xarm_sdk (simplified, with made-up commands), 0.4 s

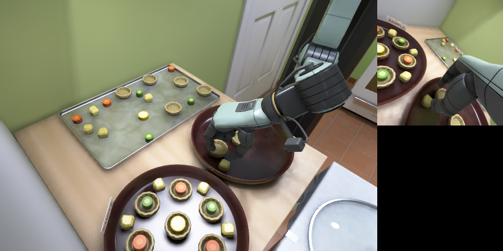R 628 10 66, 1 -3 -100, 32 -95 3, 20, tips 19 29 149, 20 84 150, 8 52 87, -14 48 79. Base. Camera 969 167 511, -54 -44 -71, -68 73 7
arm.set_servo_cartesian([628.4, 10.3, 66.3, 178.3, -0.1, 18.9])
arm.set_gripper_position(150)
arm.move_thumb(19.1, 28.8, 148.7)
arm.move_index(19.9, 84.2, 149.6)
arm.move_middle(7.9, 52.2, 87.0)
arm.move_ring(-13.9, 48.5, 79.1)
base.move(0.0, 0.0, 0.0)

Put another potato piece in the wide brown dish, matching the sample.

arm.set_servo_cartesian([619.2, -79.5, 84.9, 178.1, -0.2, 6.5])
arm.set_gripper_position(178)
arm.move_thumb(19.6, 26.3, 148.7)
arm.move_index(19.9, 86.0, 149.7)
arm.move_middle(7.8, 52.3, 88.7)
arm.move_ring(-13.9, 48.5, 79.2)
